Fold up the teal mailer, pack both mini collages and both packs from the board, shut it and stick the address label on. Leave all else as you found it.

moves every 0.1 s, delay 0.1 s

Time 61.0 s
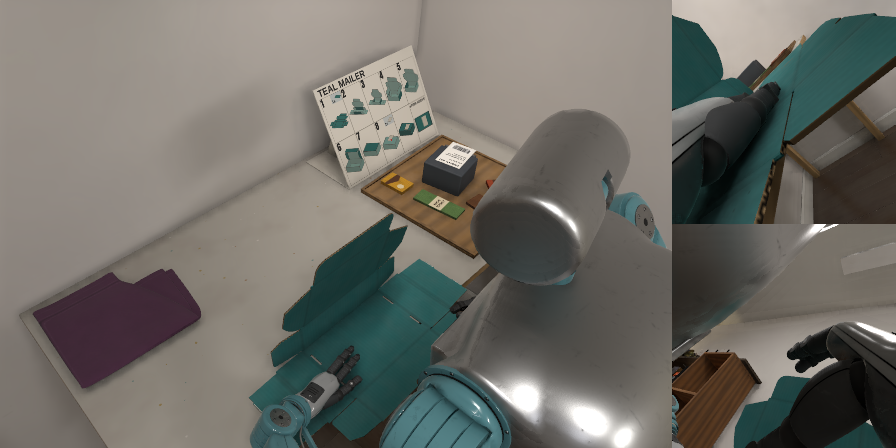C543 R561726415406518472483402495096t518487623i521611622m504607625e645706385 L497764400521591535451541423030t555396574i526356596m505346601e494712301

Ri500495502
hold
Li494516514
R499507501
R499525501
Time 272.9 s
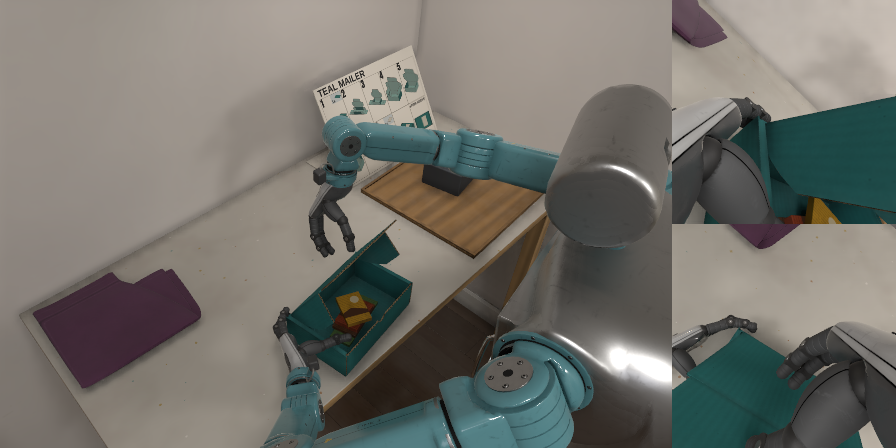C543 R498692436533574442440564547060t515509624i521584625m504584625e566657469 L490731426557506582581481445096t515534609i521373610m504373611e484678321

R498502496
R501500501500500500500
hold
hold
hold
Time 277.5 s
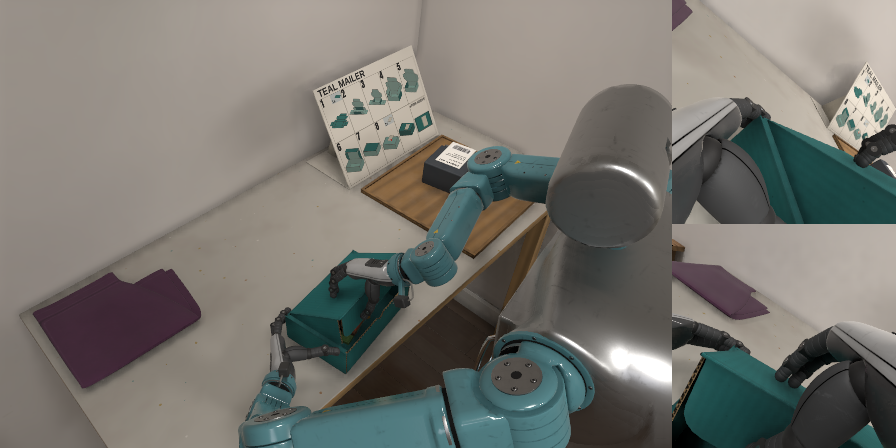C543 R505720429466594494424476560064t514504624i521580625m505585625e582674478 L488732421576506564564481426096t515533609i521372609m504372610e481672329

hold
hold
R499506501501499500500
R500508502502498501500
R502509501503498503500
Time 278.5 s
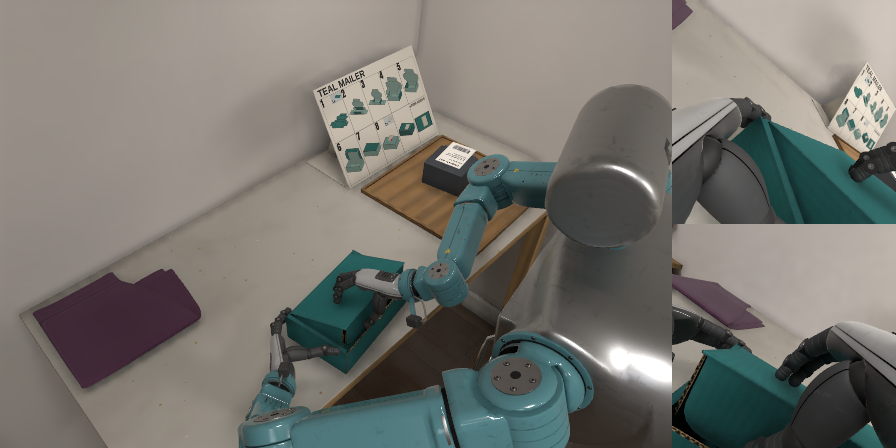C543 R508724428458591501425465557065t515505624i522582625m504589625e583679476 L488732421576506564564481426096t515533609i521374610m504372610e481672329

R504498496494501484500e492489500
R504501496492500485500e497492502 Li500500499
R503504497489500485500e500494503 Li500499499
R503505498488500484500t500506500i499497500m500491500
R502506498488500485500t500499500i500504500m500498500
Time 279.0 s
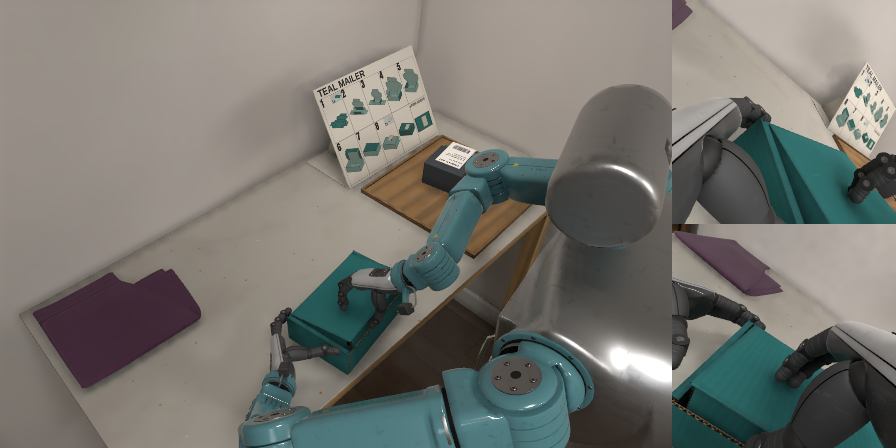C543 R511725425484598486420495560056t515511625i521579625m504584625e581675477 L488732421576506564564481426096t515533609i522373609m504372610e481672329

R502508498490500487500t500498500i500505500
R502508499494500492500
hold
hold
R500500500
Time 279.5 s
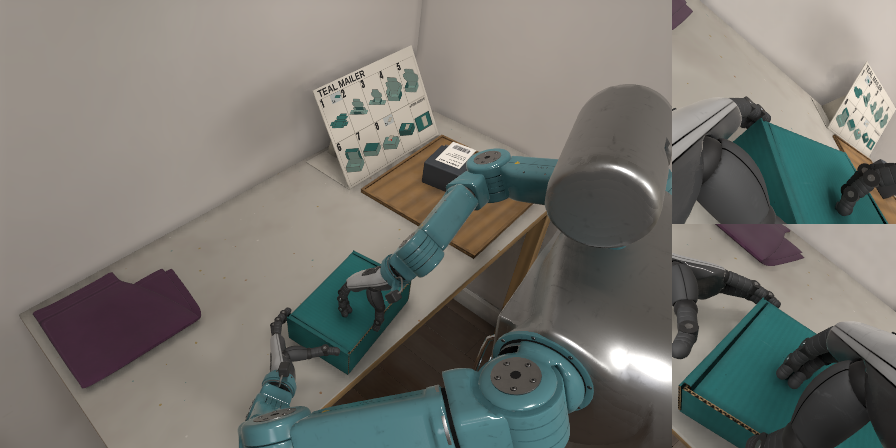C543 R512727425496597477420510560060t515509625i521584625m504584625e581675477 L488732421576506564564481426096t515533609i522373609m504372610e481672329

hold
Rm499500501
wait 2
R503478505499502500500t500502500i500497500m500497500 L485496485t500500501i500502502m500502502e499498488
R509458513498504500500t500507500i500492501m500492500 L470490470t500494505i500507506m500508506e499494477
R521463528497509501500t500511500i500488501m500487500 L466484461t500490508i500512509m500512509e499489470
R533483541495514501500t500511500i500495500m500494500 L472478460t500489508i500513509m500512509e498483470
R539496550494517501500t500504500i500495500m500495500 L480473460i500513508m500512508e500479465
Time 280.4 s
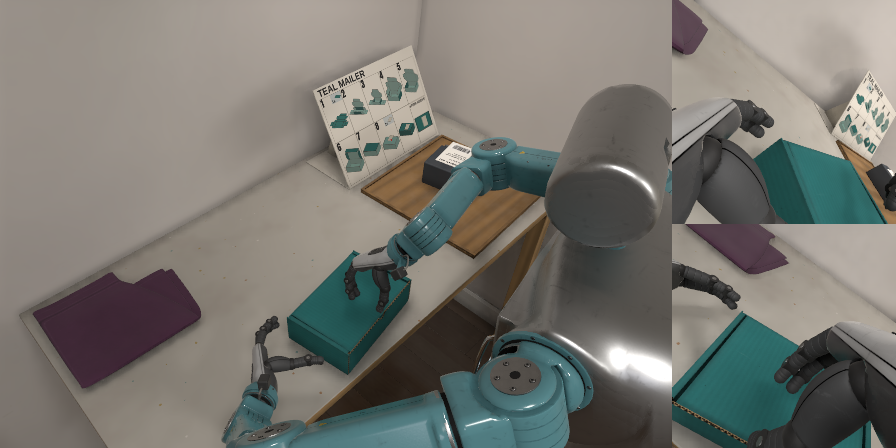C543 R518715432492596474426512566042t515517625i521575626m504574626e590669486 L477727409576506565565481426096t515526615i521382617m504382618e480667318

R540498552494517501500t500503500 L486469460t500495503i500512507m500512506e503478461
R539499551494517501500t500501499i500496499m500497499 L488467459t500497502i500512505m500513504
R539499551494517501500t500508499i500494499m500496499 L489469462t500496502i500512502m500512501
R540499551494518500500t500501500i500500499m500499500 L493480476t500492504i500509501m500511500
R540499550494518500500i500502500m500501500e563482508 Lt500490504i500510500m500512500
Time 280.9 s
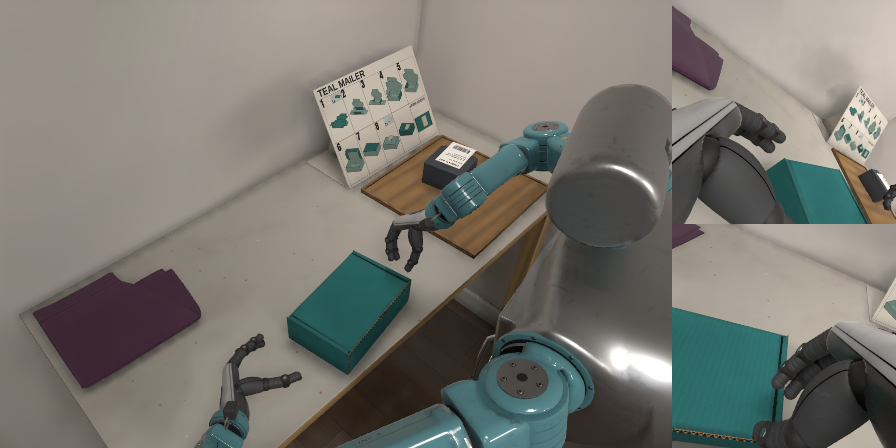C543 R538714459481593468449519584030t515524624i521569625m504570625e623666496 L469711389576507565565481426096t515517620i521402625m504401625e482656300

R541499549494517501500 Lt500488503i500512500m500512500
R542499548494517501500 Lt500489502i500512500m500512500
R544499546493517501500 Lt500490501i500512500m500512500
R544499545493517501500 Lt500488500i500512500m500512500
R545499544494517501500 Lt500489500i500512500m500512500
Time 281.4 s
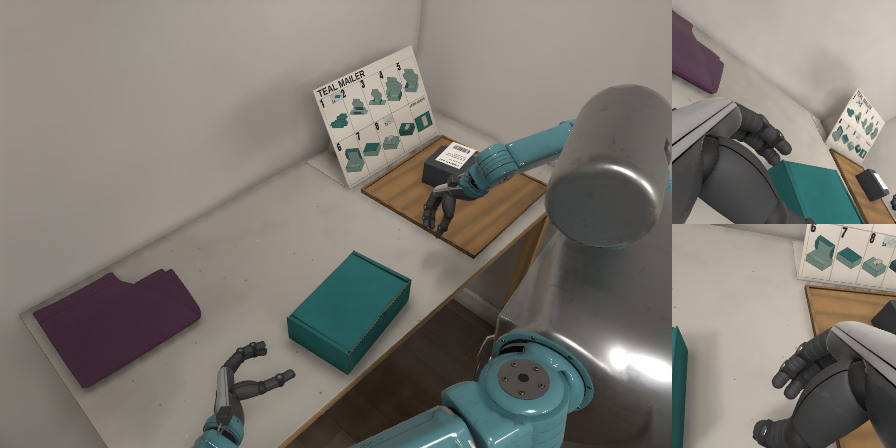C543 R558713481470589465474528593034t515523624i521571625m504571625e649657495 L469711388576506564564481426070t515502625i521418625m504418625e482657300

R547499543494518501500 Lt500490500i500512500m500512500
R548499541494517501500 Lt500489500i500510500m500507500
R548499541494517501500 Lt500489500i500505500m500505500
R548500541494517501500 Lt500489500i500503500m500503500
R548500541494518501500e523484480 Lt500488500
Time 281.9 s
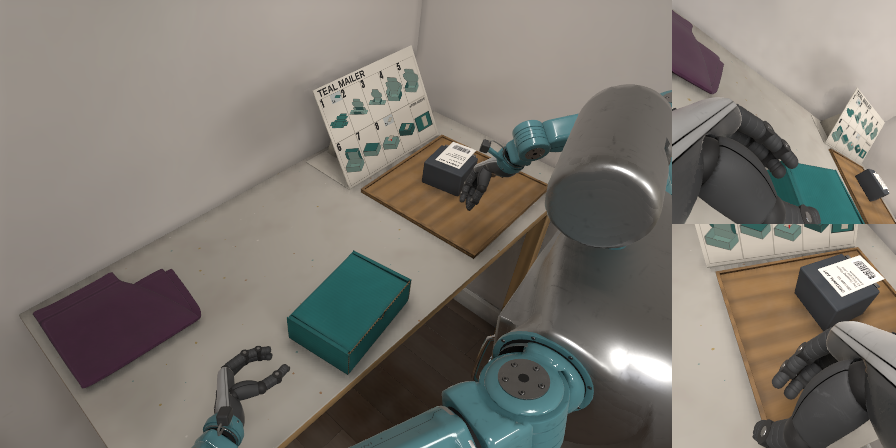C543 R584712505456583467505539592034t515523624i521571625m504571625e674641481 L469711388576506564564481426034t515483625i521434625m504434625e482657300

R548499541494518500500 Lt500498500
R547498542494517501500 Lt501492498i500506498m500504499
R547500542494517501500 Lt500497500i500501500m500501500
R545500543494517501500 Lt500495499i500501500
R544499544494517500500 Lt500489498i499505499m500502499
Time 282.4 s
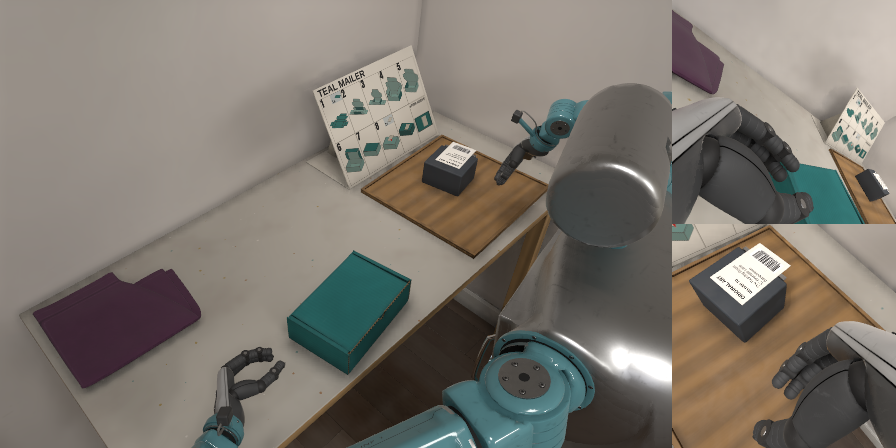C543 R609712527444579474532550581034t515523624i521571625m504571625e681636475 L469711388576506564564481426021t516473624i521438625m504437625e482656301

R544499545494517500500 Lt499500500i500499500m500499500
R543499545494517501500 Lt500501501i500497501
R543499545494518501500
R543499545494518501500
R541499542495516500500 Li500499500
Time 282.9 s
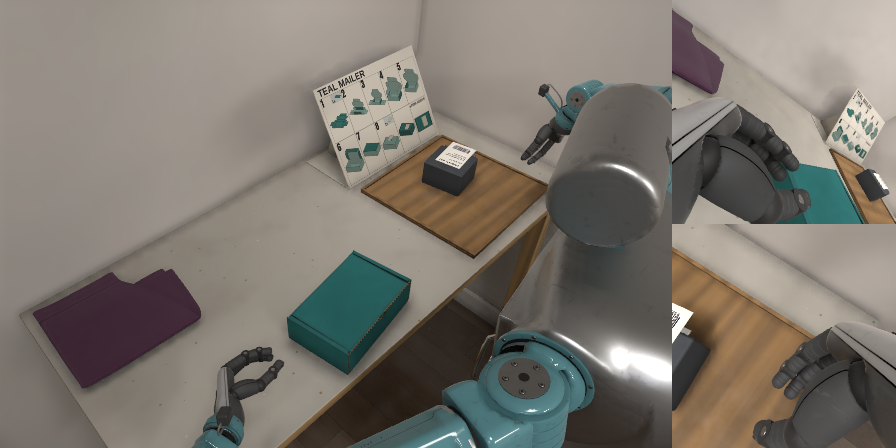C543 R631711550436575483553559561034t515523624i521571625m504571625e676639480 L469711388576506564564481426020t515471624i521436626m504436625e482656301

R526499527497510500500
hold
L500500499
hold
hold
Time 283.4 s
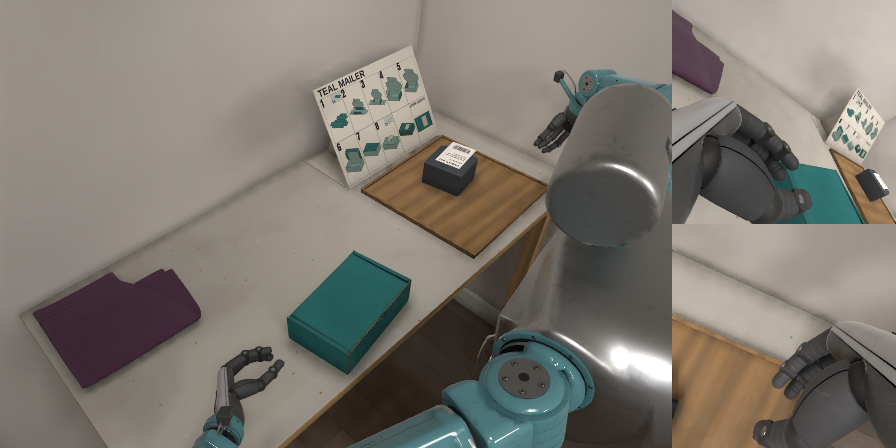C543 R640710559434574488559562552034t515523624i521571625m504571625e673642483 L469711388576506564564481426021t515471624i521436626m504436625e482656301

L500500501
L500500504500500501500
L500501509500499504500e500504500
L501501516501498507500e500506501
L502502522501497509500e500506503
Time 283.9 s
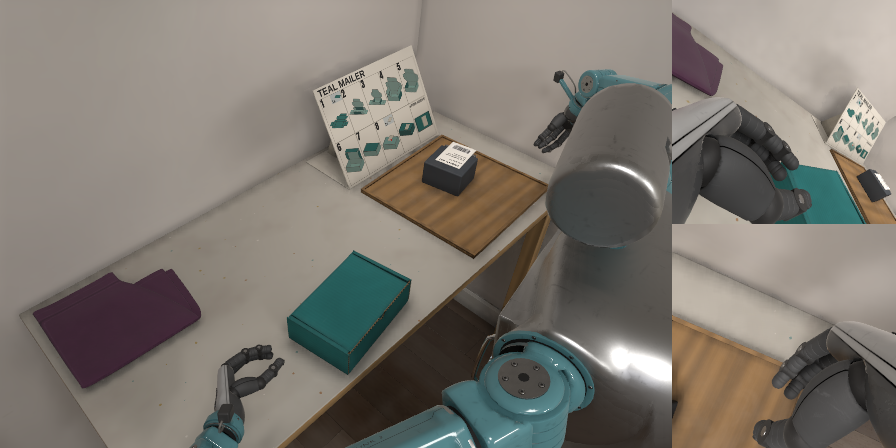C543 R640711559434574488559562552034t515523624i521571625m504571625e673642482 L469711391575509565566484426021t515471624i521436626m504436625e482658301

L503501529501497511500e499506507
L504501533500496513500e499508507
L505500537500495516500e499510508
L506498540499495518500e499511509
L507497541498495519500e500513510
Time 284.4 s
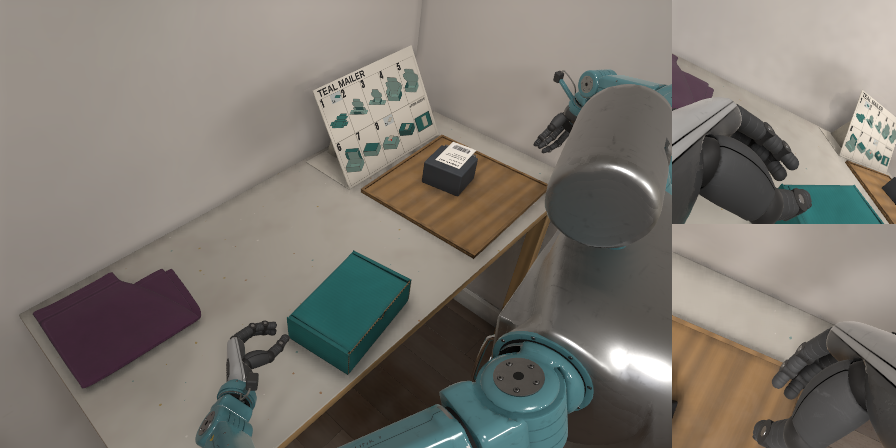C543 R640710559434574488559562552034t515523624i521571625m504571625e673642482 L471712407567525570572501431021t515471624i521436626m504436625e482662305

L509495541497495519500e501515510
L509493539496495520500
L510490536494495520500
L510488530493495520500
L510487524491496520500e506521508
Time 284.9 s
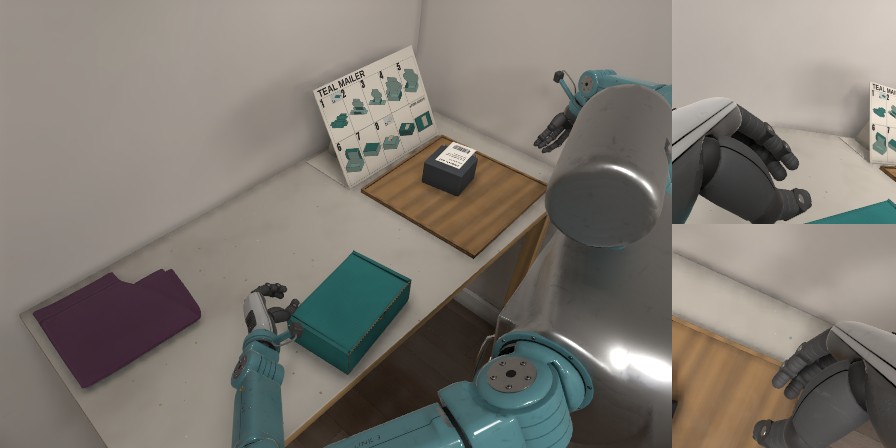C543 R640710560434574488559562552034t515523624i521571625m504571625e673642482 L475709428548551572573522436021t515471624i521436626m504436625e482670311

L508487517489497520500e508523508
L508487508488498519500e509523507
L506486500487499518500e509522506
L504487492485500517500e510521505
L503488485484501516500e511521505
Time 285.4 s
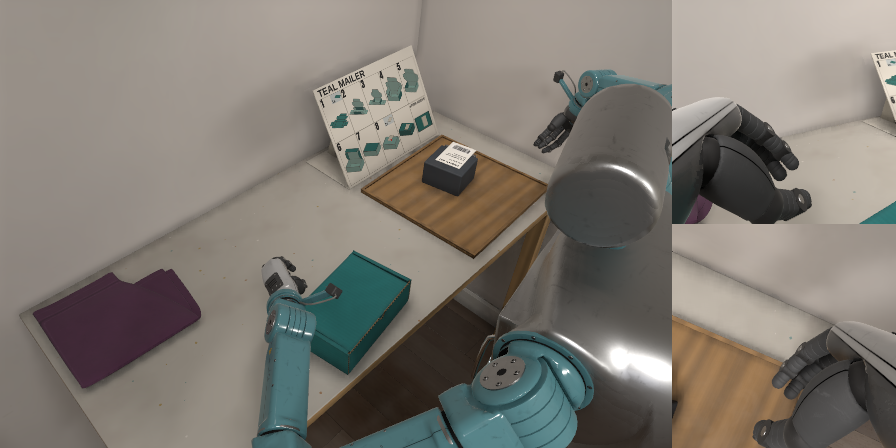C543 R640711559434574488559562552034t515523624i521571625m504571625e673642482 L478703432523577560566533432021t515471624i521436626m504436625e487682314

L502490478484502514500e512520503
L501493473484503512500e512519502
L500494469484504511500e512518501
L500496466484504509500e512516501
L500498465485504508500e512514501
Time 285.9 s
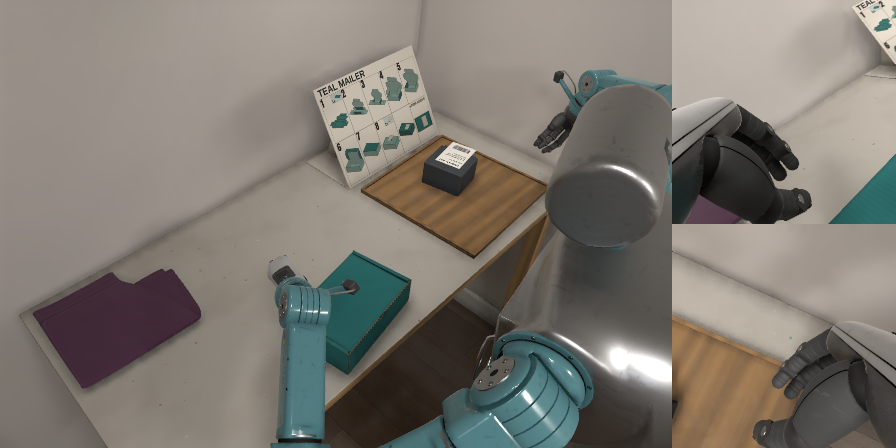C543 R640710559434574488559562552034t515523624i521571625m504571625e673642482 L478699418505593535555527421021t515471624i521436626m504436625e493691315

L500500466486504506500e511513500
L500501468487504505500e509511500
L501501472488504504500e508508501
L501501477490503503500e507506501
L501501482493502502500e505505501
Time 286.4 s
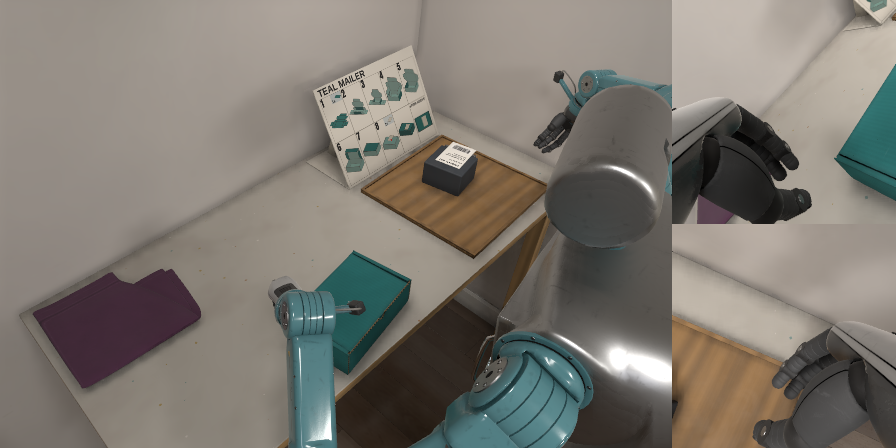C543 R640710560434574488559562552034t515523624i521571625m504571625e673642482 L478700401497599513547513413021t515471624i521436626m504436625e499697314

L501501488495501501500e503503500
L500500494e501501500
Le500500501
L500500500
hold
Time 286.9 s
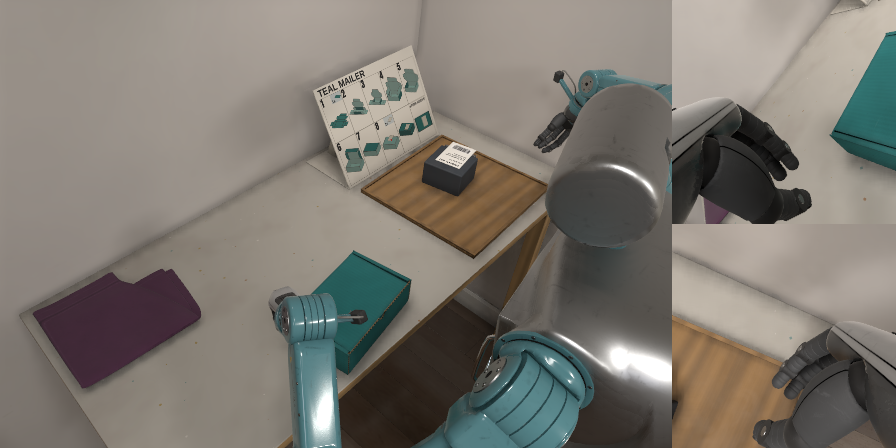C543 R640710559434574488559562552034t515523624i521571625m504571625e673642482 L478700396496600508546509411021t515471624i521436626m504436625e500698314

hold
B501498504
B506491517
B512482534
B517474549
B520469557
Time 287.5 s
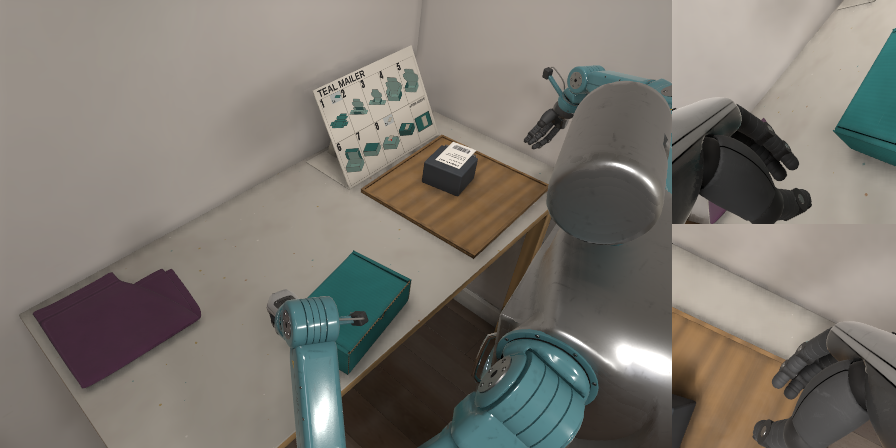C543 R627710568435574483556562556034t515523624i521571625m504571625e663642497 L477700393496600508552509415021t515471624i521436626m504436625e506698314

B520470556
B517475548
B511483533
B505493514
hold
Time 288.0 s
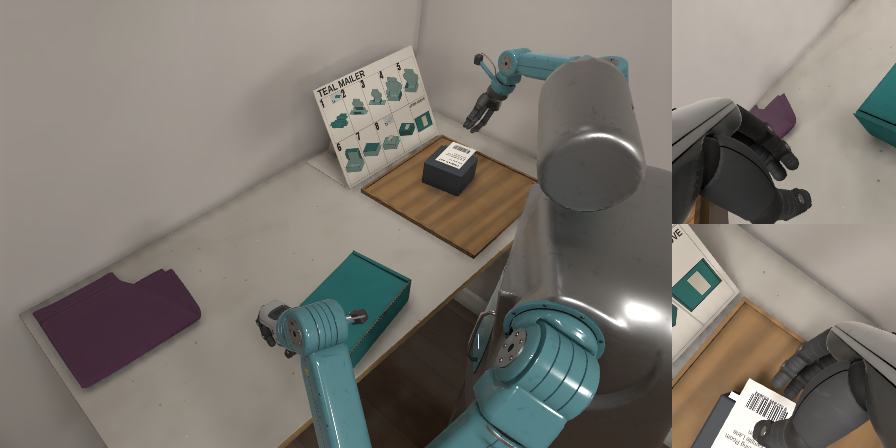C543 R593711586439574472545562564034t515523624i521571625m504571625e643642519 L475700389494600507566509425021t515471624i521436626m504436625e515698314

hold
R500500500
hold
hold
hold
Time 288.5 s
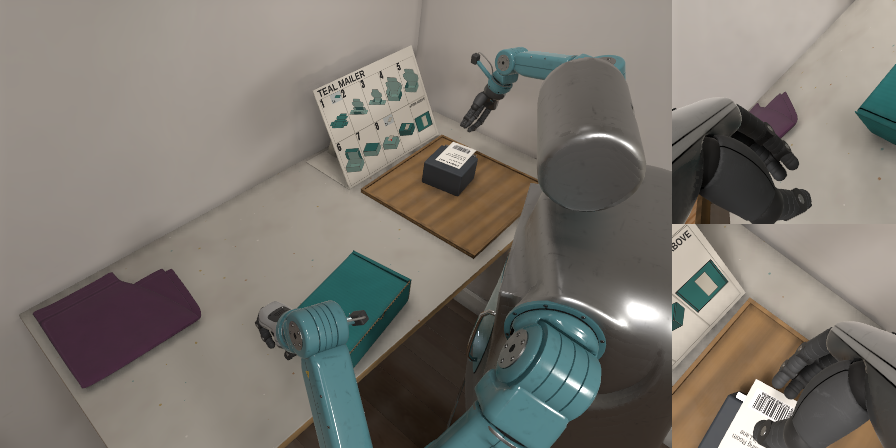C543 R594711585439574473546562564034t515523624i521571625m504571625e644642518 L475700388494600507565509425021t515471624i521436626m504436625e515698314

R504513503
R507526506
R506534506
R503532503
R501520501
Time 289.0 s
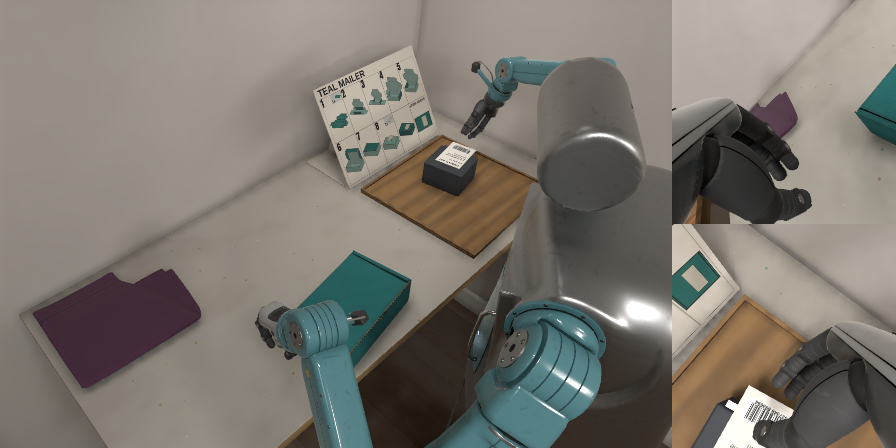C543 R596721587438574472545562564034t515523624i521571625m504571625e639646520 L475700388494600507565509425021t515471624i521436626m504436625e515698314

hold
hold
hold
R500500500
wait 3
R500507499t500505500i500496500m500495500
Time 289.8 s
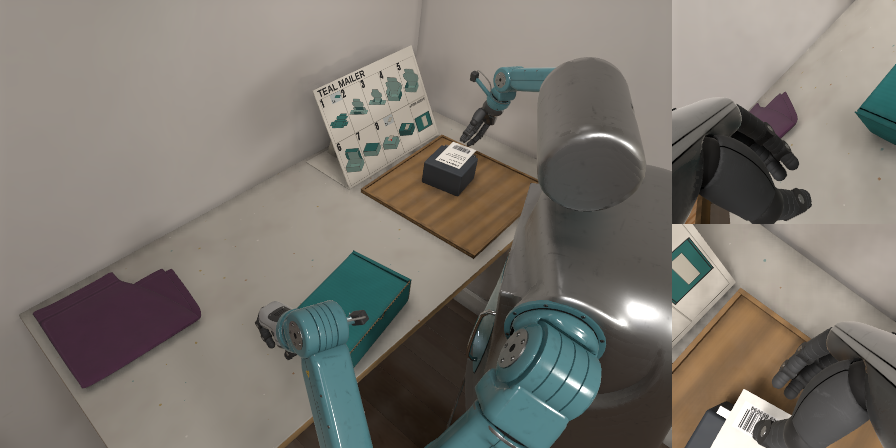C543 R596724587439574473546562564034t515523624i521571625m504571625e639647520 L475700388494600507565509425021t515471624i521436626m504436625e515698314

R500512497
R498511494t500505500i500496500m500495500
R495506492t500504500i500496500m500495500
R495501493t500504500i500496500m500495500
R495500494t500504500i500496500m500495500
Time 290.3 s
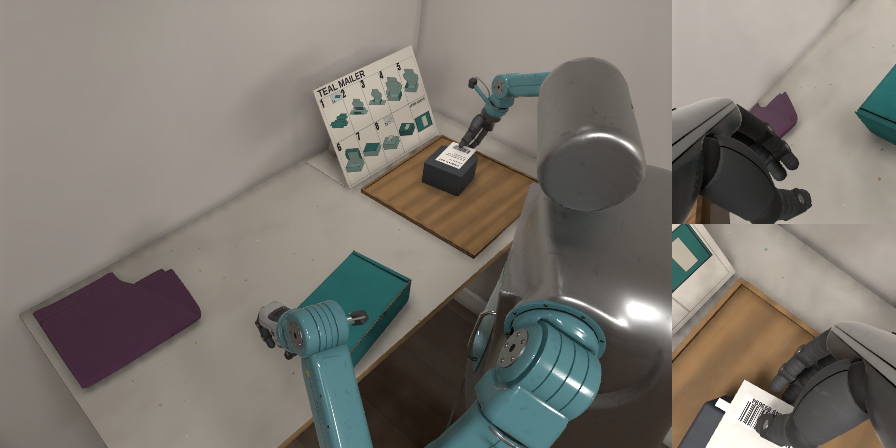C543 R594728585439574473546562564020t515529624i521565625m504563625e639647520 L475700388494600507565509425021t515471624i521436626m504436625e515698314

R497499497t500504500i500496500m500495500
R499499499t500504500i500496500m500495500
Rt500504500i500496500m500495500
Rt500504500i500496500m500495500
Rt499505500i500496500m500495500
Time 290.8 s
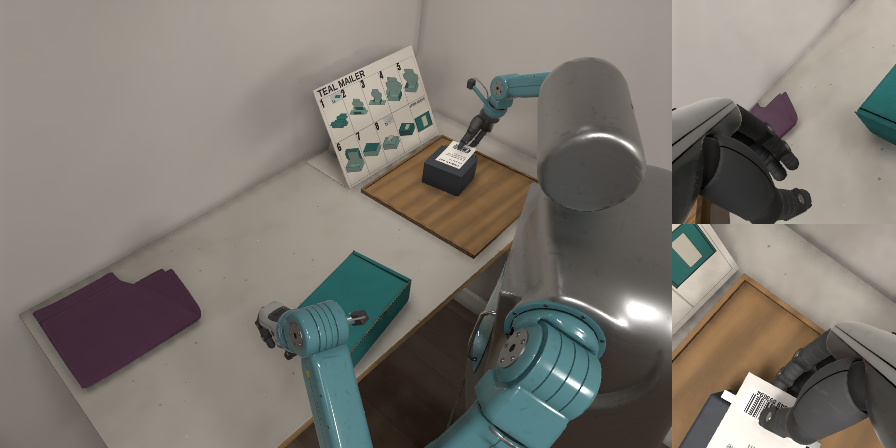C543 R593728584439574473546562564007t516535625i521559625m504556625e640646520 L475700388494600507565509425021t515471624i521436626m504436625e515698314

Rt499505500i500496500m500495500
Rt499500500i500495500
Rt501508497i500496498m500499499
Rt502521492i499488495m501496497
Rt504532484i498483491m501492495
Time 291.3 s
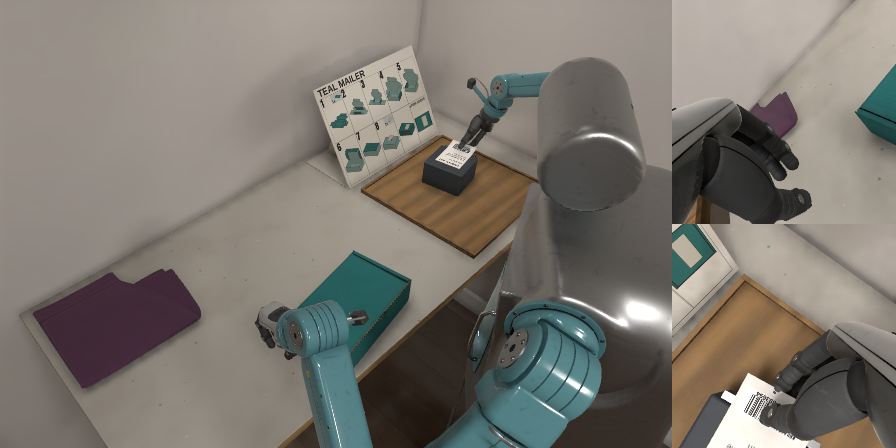C543 R593728584438574472545562564000t516538624i521554624m504551624e640646520 L475700388494600507565509425021t515471624i521436626m504436625e515698314

Rt504533483i498482491m501492495
R502501500i500482491m500491495
R501498501
R501494502i497483492
R501488500t502529485m502490494
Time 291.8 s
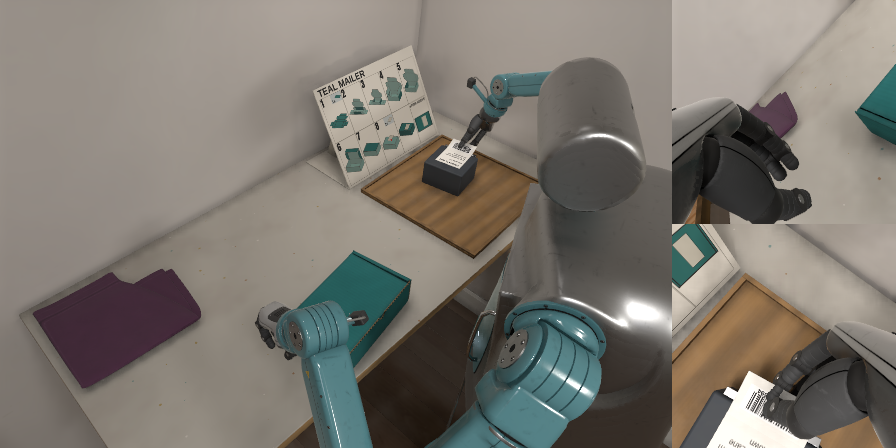C543 R593727583439574472545562564000t516543623i520554624m503552625e640646520 L475700388494600507565509425021t515471624i521436626m504436625e515698314

R501482499t502527486i500481491m502488493
R500476498t502523488i502479490m501486492
R498474498
R497470497
R496466495t499518492i501483492m498491494
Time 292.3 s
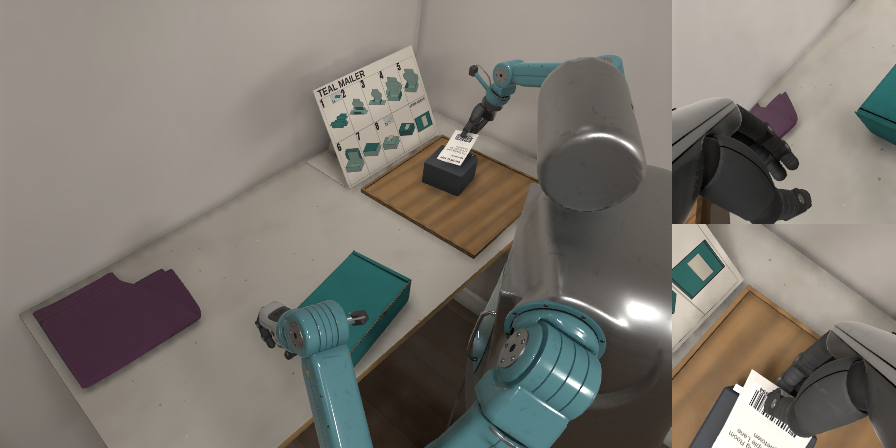C543 R593715582439574473546561564000t518545622i520554625m507550624e645641518 L475700388494600507565509425021t515471624i521436626m504436625e515698314

R495461493t497515494i500486494m497492495
R494460492500500500500t496515493i498487494
R496474494t496518492
R498490497t498521490i499483492m502491495
Rt498519491i500483492m502492495
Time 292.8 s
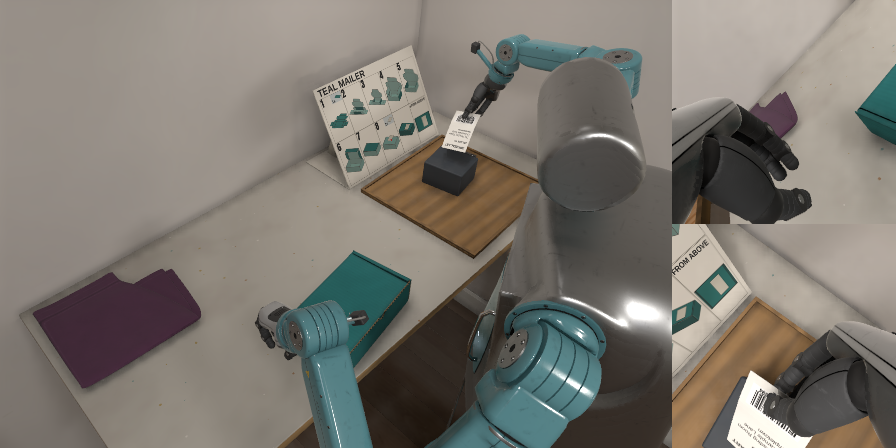C543 R591700579439574473546561564000t517544623i518555625m503549624e649637515 L475700388494600507565509425021t515471624i521436626m504436625e515698314

Rt498515493i502485493m501493496
hold
R492501490499496501500 Lt500498500i500502500m500501500
R479503471498489502500t496516492i499487494 Lt500492498i500505498m500502499
R469504456497483503500i498489495e507501496 Lt500498500i500503500m500502500
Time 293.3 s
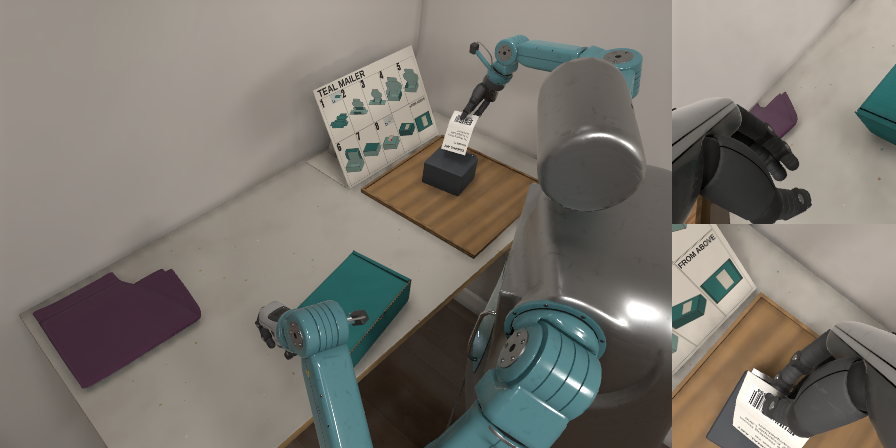C543 R588700577439573470543562566000t518543623i522553624m503550624e649637515 L475700388494600507565509425019t515470624i521437626m504436625e515698314

R466503450497481504500 Lt500497499i500502499m500501500
R465503450497480505500t497520491i500485493m502492495 Lt501490497i500507498m500503499
R466505450496480504500t498523490i500483492m502491495 Lt500501500i500499500m500500501
R465504450496480504500t498525487i499482491m501490494 Lt500496499i500502500m500501500
R464504450496481504500m500489493 Lt499505502i500497502m500500501
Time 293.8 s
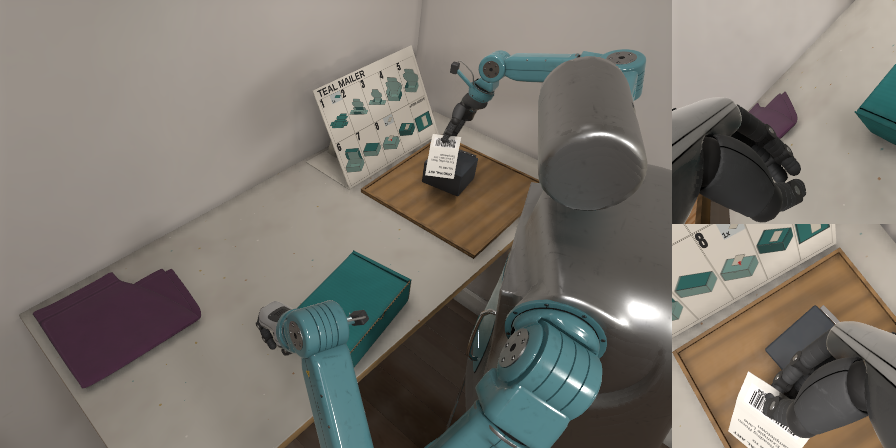C543 R569702547450567445511568572000t517543623i520554624m504550624e650638515 L475700388494600506565509425009t516464623i521441624m504438625e515698314

R464504450497481504500i500481490 L505502505500502500500t500499500i500501500m500501499
R464504450497481504500t497524487 L513506514499505500500t501492498i500505498m500504499
R465503450497480504500 L519510520499508499500t500502501i500499500m500501500
R464503450496480504500t496521489i501482491m500491494 L522511523499509499500
R464504450496481504500t497524488i501480490m500490494 L522511523499509499500
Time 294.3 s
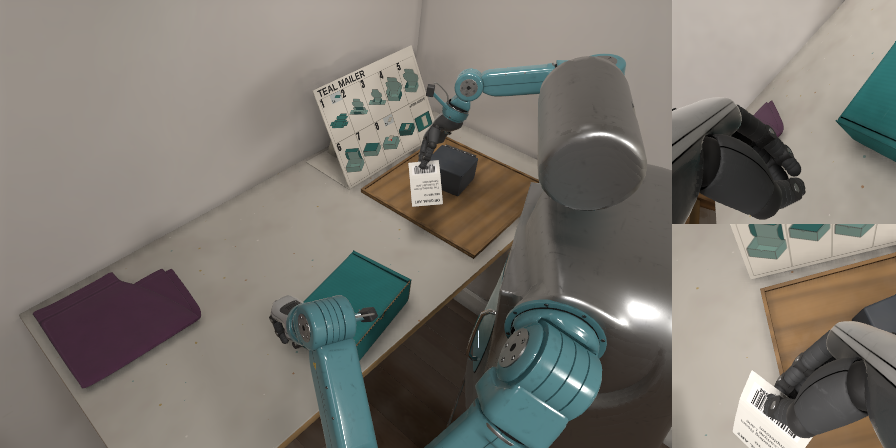C543 R551704521469560427482572567000t517544622i518554624m504549623e640643520 L482703395496600506558507419008t515464624i521441625m504440625e516700318

R464504450496481504500t496518492i501484493m501492496 L522511523499509500500
R464504449497481504500t496518492 L522511522499509500500
R464503449497481505500t496517493 L522511522500509499500t500501500
R464503449497481505500t496516493i503486494m499493496 L522510523500509499500
R464504449497481504500t497520491i503485493m499492495e452521502 L522511523499509499500
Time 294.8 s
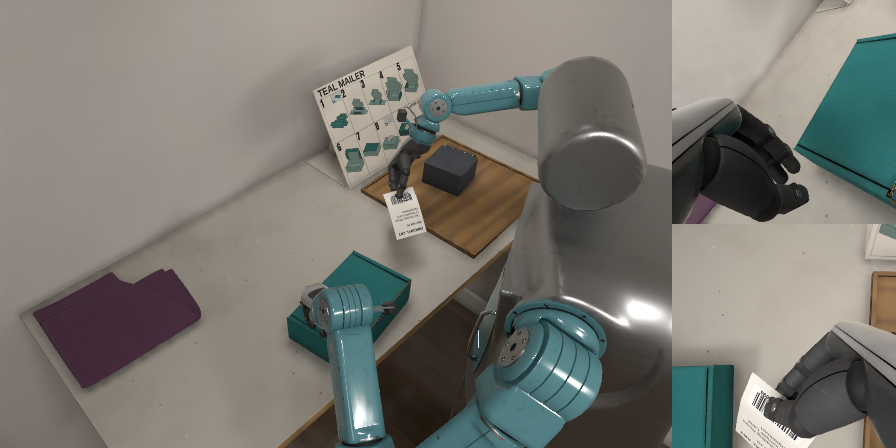C543 R534705496490555417457573554000t515542623i517552624m506549624e625652524 L492708406497600505545506411012t515466624i521440625m504440625e516702323

R464504449497481504500t496519491i503486493e449518499 L521511522499509499500
R463503449497481504500i501487493 L521511522499509499500
R464503448497482504500i500489494 L517508517500507500500
R464504448497482504500t495517492i499491496m502492495 L509504509
R464504448497481504500i500489495
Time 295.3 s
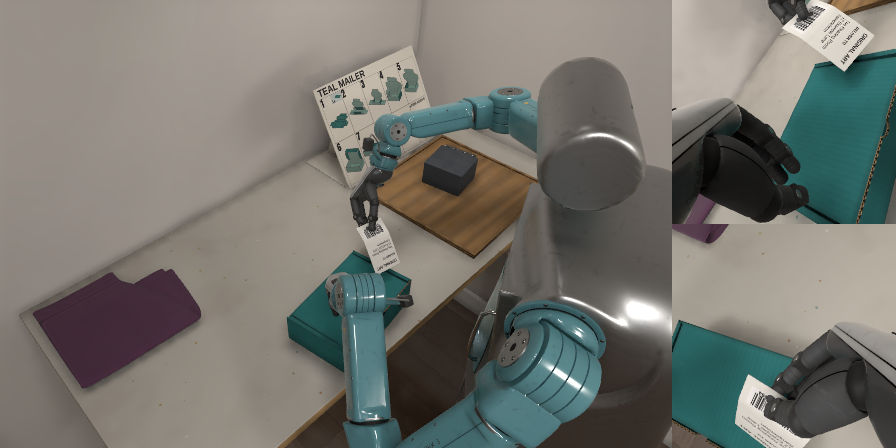C543 R514707467518550415436571529000t515542623i521553624m503550624e593664521 L503713416498600503532504405012t515467624i521440625m504440625e518706332

R464503448497481504500t495518492m501491494 L500500500500500499500
R472502459497485504500t496521490i499487494m501489494
R486501479t497524488i499485493m501488493e478501488
R497500495500499501500t497526487i498484492e495497498
Rt495520491i497490496m497489493
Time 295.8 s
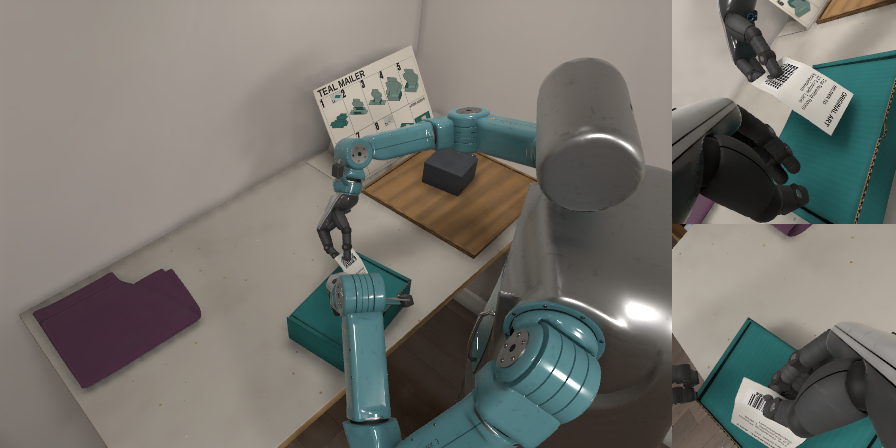C543 R504708451533548419429569512000t516542623i526551623m507551624e575668512 L503713416499600503532504405012t515467624i521440625m504440625e518706332

Rt495517492i495498499
hold
Ri498492496m497490494
R501501500502501498500i498489495
R503502497505503494500
